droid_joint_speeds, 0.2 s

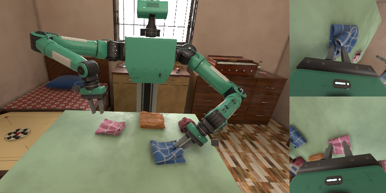R joints 110 62 -117 124 -88 66 -105, 486 -259 934, 9 15 -98, -25 -95 -17, 35. L joints 44 46 -56 98 92 -61 38, 580 143 810, 6 -69 -72, 4 -72 69, 22. Torso joints 604. Base. Camera 1165 -44 1320, -92 2 -40, 0 100 4

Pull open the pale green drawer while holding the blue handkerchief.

[0.00, 0.00, 0.00, 0.00, 0.00, 0.00, 0.00, 0.68, -0.02, 0.10, 0.05, 0.01, 0.09, -0.03, -0.08, 0.80, 0.000, 0.000, 0.000, 0.00]
